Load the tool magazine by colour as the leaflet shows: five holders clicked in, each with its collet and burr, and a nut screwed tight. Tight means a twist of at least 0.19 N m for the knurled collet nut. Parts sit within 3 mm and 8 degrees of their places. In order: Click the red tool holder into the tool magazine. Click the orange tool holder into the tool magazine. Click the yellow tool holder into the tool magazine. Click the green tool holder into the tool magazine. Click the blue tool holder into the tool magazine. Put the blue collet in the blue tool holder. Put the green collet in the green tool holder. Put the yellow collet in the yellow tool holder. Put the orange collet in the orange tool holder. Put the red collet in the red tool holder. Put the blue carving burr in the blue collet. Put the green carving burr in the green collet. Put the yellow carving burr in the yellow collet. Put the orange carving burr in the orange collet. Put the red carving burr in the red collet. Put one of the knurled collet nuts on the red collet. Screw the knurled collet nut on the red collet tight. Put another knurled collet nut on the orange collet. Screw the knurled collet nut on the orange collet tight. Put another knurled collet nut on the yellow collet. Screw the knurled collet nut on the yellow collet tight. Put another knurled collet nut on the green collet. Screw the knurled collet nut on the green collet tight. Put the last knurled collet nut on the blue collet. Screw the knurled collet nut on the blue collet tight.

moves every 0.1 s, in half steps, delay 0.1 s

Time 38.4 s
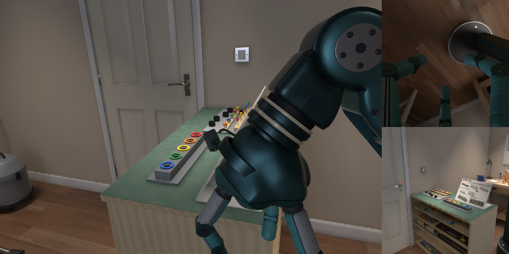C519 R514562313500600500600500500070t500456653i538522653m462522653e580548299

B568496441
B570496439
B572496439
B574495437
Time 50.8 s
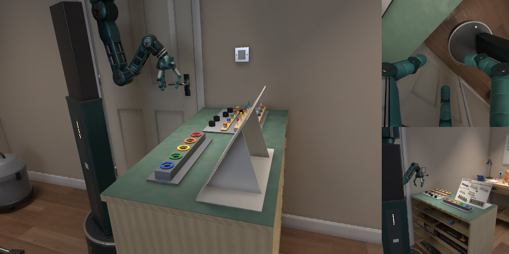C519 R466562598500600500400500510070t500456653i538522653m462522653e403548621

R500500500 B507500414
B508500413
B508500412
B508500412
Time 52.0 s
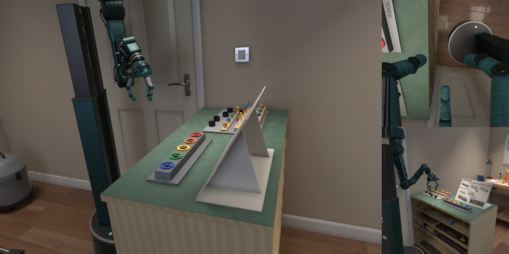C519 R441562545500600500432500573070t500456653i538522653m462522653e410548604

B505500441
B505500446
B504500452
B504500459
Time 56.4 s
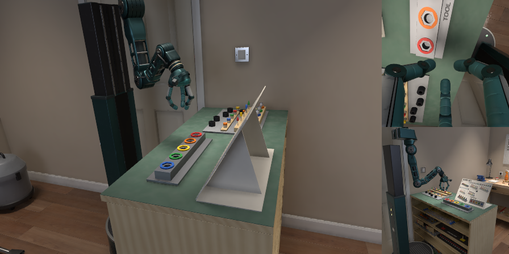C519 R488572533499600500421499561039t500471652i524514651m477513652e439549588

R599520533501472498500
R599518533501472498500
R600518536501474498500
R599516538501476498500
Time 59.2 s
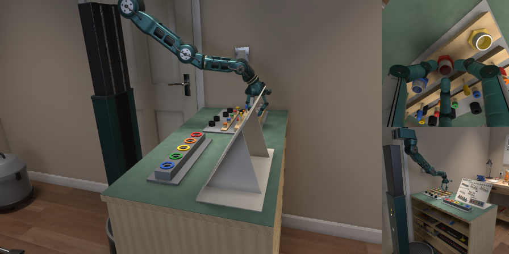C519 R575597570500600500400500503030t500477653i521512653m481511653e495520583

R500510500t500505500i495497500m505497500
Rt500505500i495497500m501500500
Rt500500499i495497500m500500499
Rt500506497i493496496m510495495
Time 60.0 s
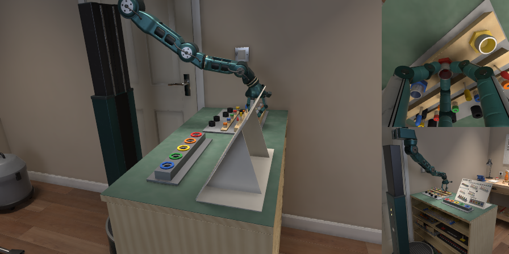C519 R575599570500600500400500503018t500483652i515509652m485509652e496519583

hold
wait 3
R502498501
hold
hold
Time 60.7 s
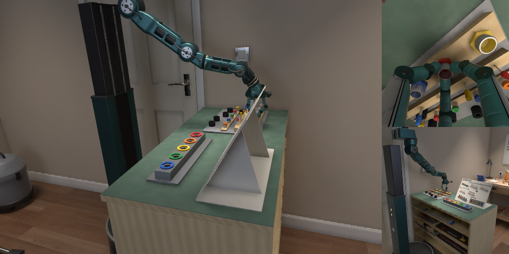C519 R575599570500600500400500503018t500483652i515509652m485509652e497519583

hold
R500478500
R498456499
R492444494
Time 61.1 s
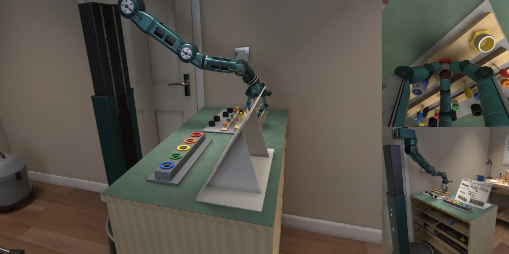C519 R575596570500600500400500503018t500483652i515509652m485509652e496519583

R483444485t500521489i475486483m527484482
R462446469t500523487i472484480m530482479
R441450452t500526485i469482476m532480475
R424458440t500527483i468482474m534480473
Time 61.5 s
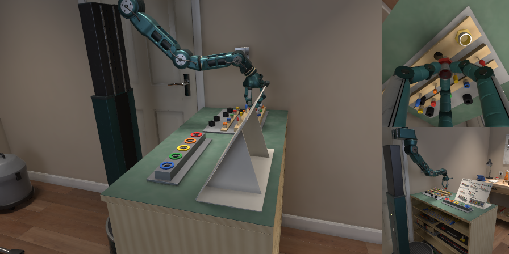C519 R569585565500600500400500503018t500483652i515508652m485509652e489526583

R417464437t500527484m533480474
R410478438m533480474
R406490442499498502500
R403502448
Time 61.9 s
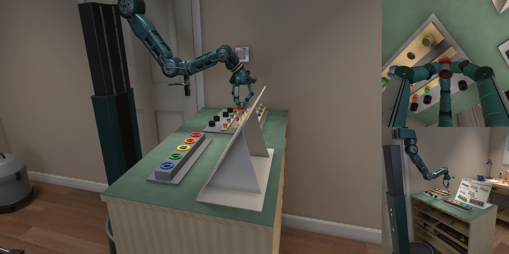C519 R551579552501600500400501503017t500483652i514508652m485509652e476535579

R402510450
R401516451
R400518453
R400518455
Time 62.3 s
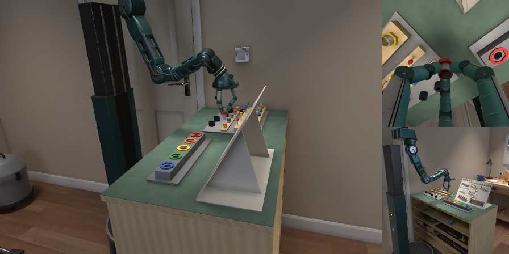C519 R531581542501600500400501502017t500483652i514508652m485509652e462542578

R400518455
R404520455
R410518457i468482475m533479474
R424514464
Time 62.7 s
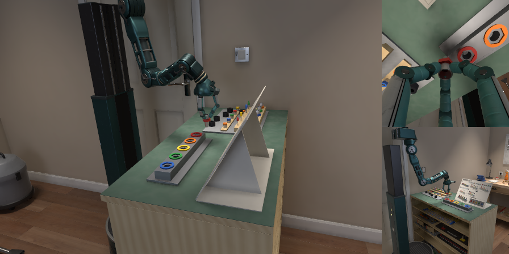C519 R510585533501600500400501502017t500483652i514508652m485509652e449546579

R441510475
R467506486m533479474
R489502495m533479474
Rm533479474
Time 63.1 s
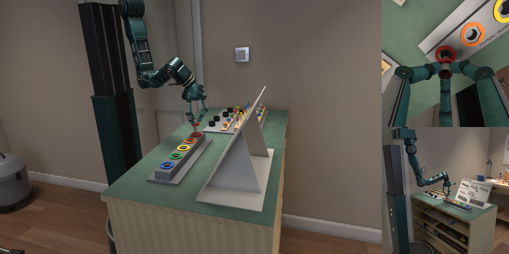C519 R499587528500600500400500502017t500483652i514508652m485509652e444547580

Rm533479474
R502500501m533479474
R501510498m533479474
R502522496502500501500m533479474
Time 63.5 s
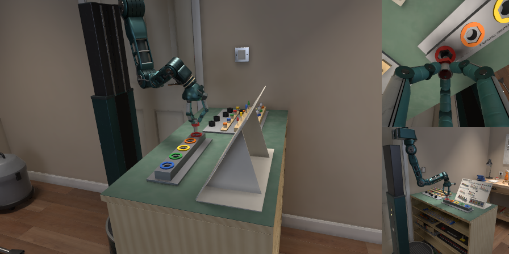C519 R499588528500600500400500502017t500483652i514508652m485509652e444547580

R503530499m533479474
R503530499m533479474
R500528500m533479474
R500524500501500498500m533479474
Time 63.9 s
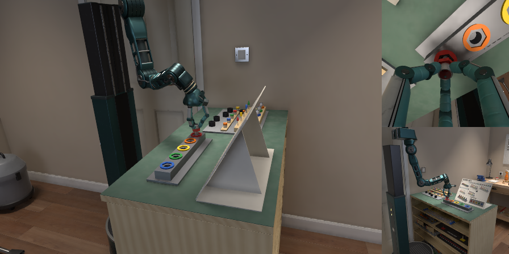C519 R500594528499600501400499502017t500483652i514508652m485509652e444547580

R499520502m533479474
R497518501m533479474
R500516500m533479474
R500520500m533479474
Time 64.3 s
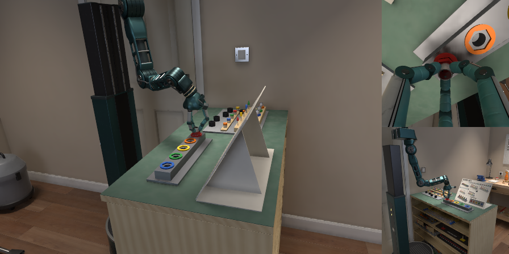C519 R500597528500600501400500502017t500483652i514508651m485509652e444547581

R501520498m533479474
R501518498m533479474
Rm533479474
Rm533479474
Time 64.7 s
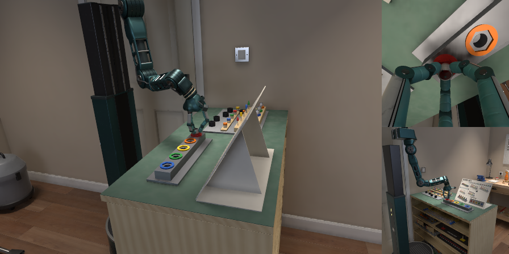C519 R499599528500600501400500502017t500483651i514508651m485509652e444547581

R501506498i468482475m533479474
R501500498i468482475m533479474
R503496499i468482475m533479474
R501492498i468482475m533479474
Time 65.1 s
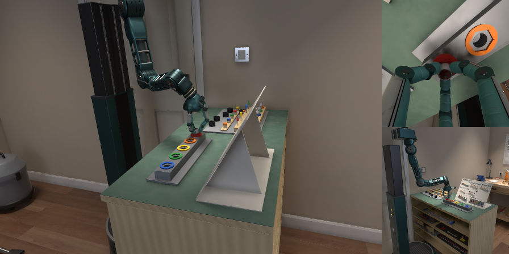C519 R499599528500600501400500502017t500483652i514508652m485509652e444547581

R500492500i468482475m533479474
Rm533479474
Rm533479474
Rm533479474
Rt500521489i475486483m526483482
R503492499t500507497i491495496m510494496
R503490499t500499500i501500500m499500500
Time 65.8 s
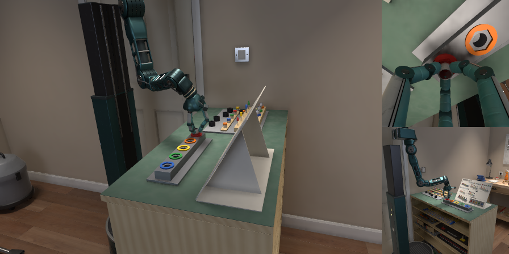C519 R499599528500600501400500502018t500483652i515508652m485509652e443547581

R500490500t500499500
R500486500t500498499i501501499m499500499
R501476503t500498500m500500499
R504464506t500494500i505503500m496503499
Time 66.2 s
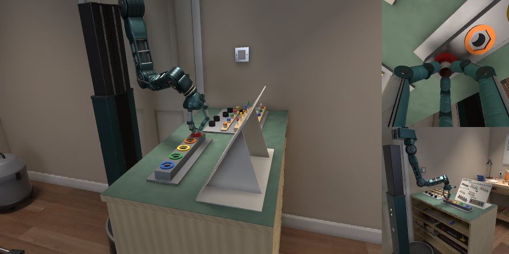C519 R500596528500600501400500502023t500481652i517510652m482510653e444547581

R519466520499496502500t500490501i509505501m491505500
R539474540499492502500
R559482559500488500500i505503500
R571488571500486500500t500498500
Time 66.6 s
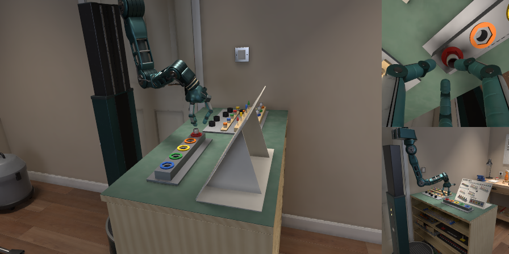C519 R504590532500600500400500499039t500472653i524514653m476514653e445547581

R577494576500486500500
R577498576500486500500
R576500578501484498500
R576500578501484498500
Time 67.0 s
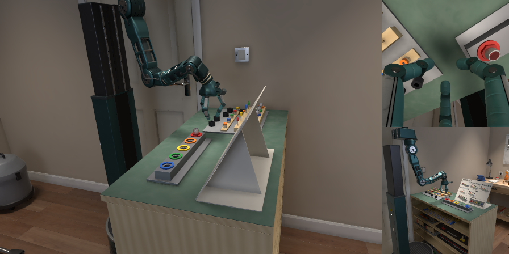C519 R520588547499600500401499489043t500470653i526515652m474515653e451546583

R578500579501486498500
R579500577501486498500
R579500577501484498500
R577500576500484500500
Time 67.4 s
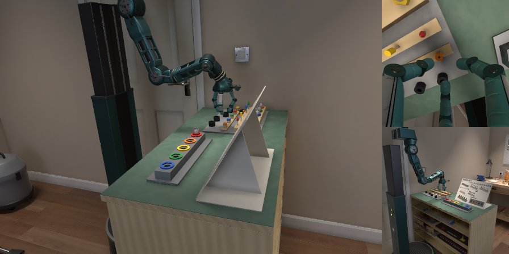C519 R536588564500600500402500478044t500470653i526515652m474515653e460544585

R577500576500486500500
R576500578501486498500
R575500575501486498500
R572502572501486498500
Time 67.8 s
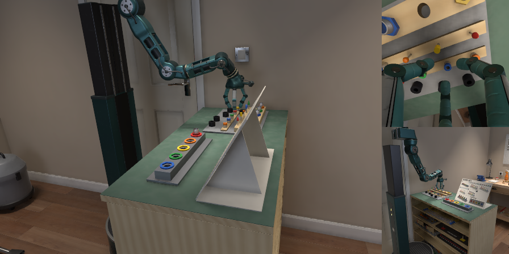C519 R553588580499600499405499467044t500470653i526515652m474515653e473539588

R560502559501488498500
R545500545501490498500
R524498524
R507498508
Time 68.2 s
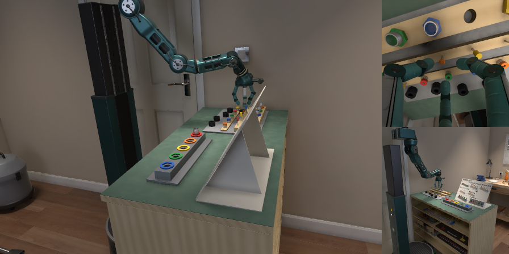C519 R566589593499600499409499459044t500470653i526515652m474515653e484532592

hold
hold
hold
hold
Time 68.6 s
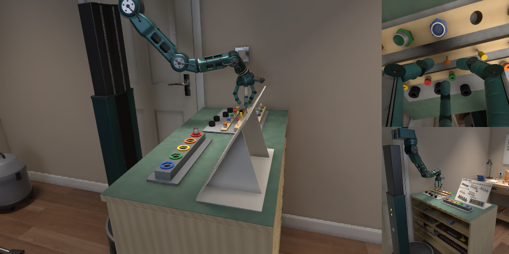C519 R567589594500600500409500458044t500470653i526515652m474515653e485531592

R500502500
hold
R498502499
hold
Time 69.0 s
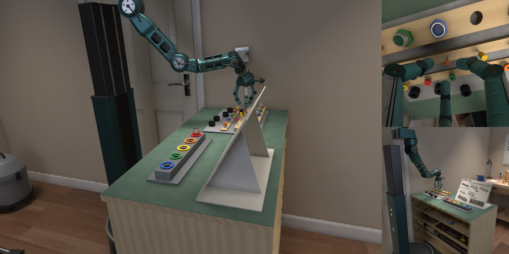C519 R567589594500600500409500459044t500470653i526515652m474515653e485531592

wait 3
R500498500
Re500508500
Re500514500
Re502518501
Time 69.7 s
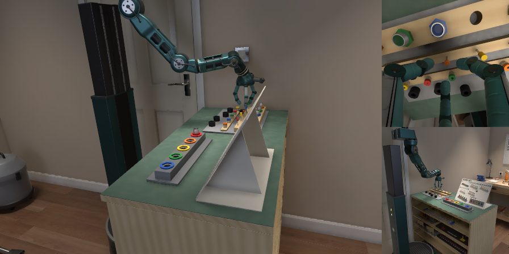C519 R567589594500600500409500459044t500470653i526515652m474515653e485532592

Re503518499
Re503522499
Re503524499
Re504528500
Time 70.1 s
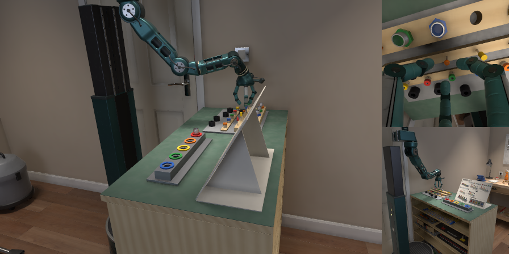C519 R567589594500600500409500459044t500470653i526515652m474515653e485536592

R500498500e504530500
Re507532499
Re507532499
Re509532500
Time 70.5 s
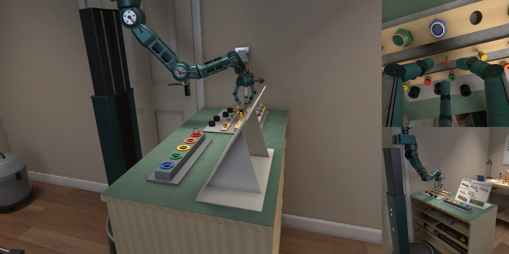C519 R567589594500600500409500458044t500470653i526515652m474515653e486542592

Re509532500
Re512532499
Re512532499
Re512532499
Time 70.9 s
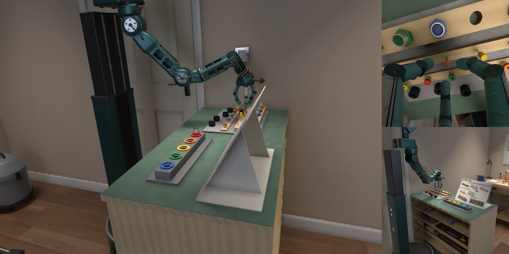C519 R567589594500600500409500459044t500470653i526515652m474515653e487549592

Re513530500
Re513530500
Re514530498
Re516530499
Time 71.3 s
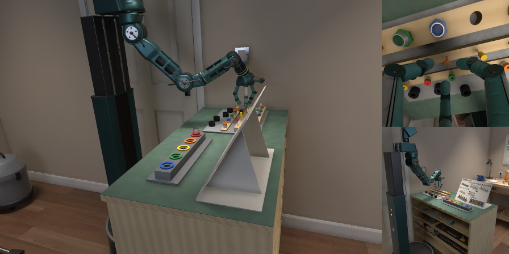C519 R567589594500600500409500459044t500470653i526515652m474515653e490556592

Re516528499
Re516526499
Re516526499
Re516526499
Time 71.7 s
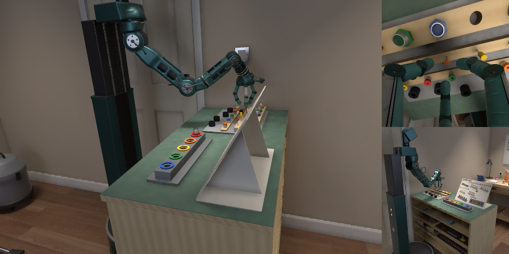C519 R567589594500600500409500459044t500470653i526515652m474515653e493562591

Re516524499
Re516522499
Re516522499
R500500500e516520499
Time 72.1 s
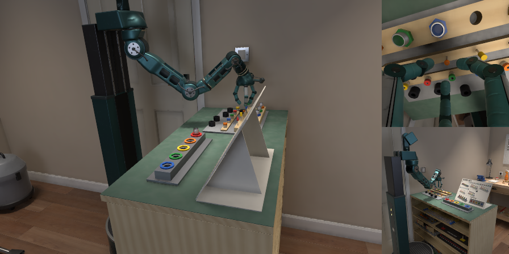C519 R567589594500600500409500459044t500470653i526515652m474515653e496568591

R500502500e512516499
Re509512500
hold
Re504508500
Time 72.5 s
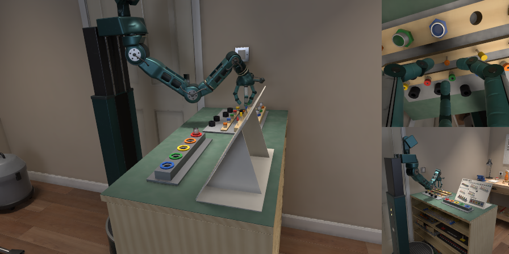C519 R567589594500600500409500459044t500470653i526515652m474515653e499571591

hold
R500502500
hold
hold
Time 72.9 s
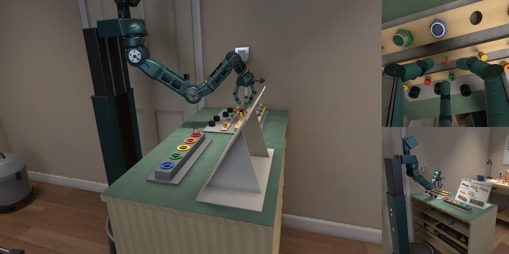C519 R567589594500600500409500459044t500470653i526515652m474515653e499572591

hold
R515498516
R533496533500502500500
R549496550500504500500
R560496559500504500500
